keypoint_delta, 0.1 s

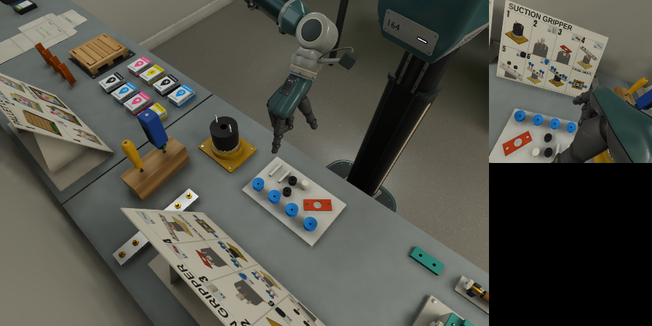R 85 543 444, 18 95 -25, -83 1 -56, 72, tips 15 -12 123, 15 106 124, 6 44 74, -10 40 67, -21 39 59. Base. Camera 765, -5 82 57, 100 6 0

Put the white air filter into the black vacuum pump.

R500526500496499497503499502t500500500i500500500m500500500r500500500l500500500 B500500500
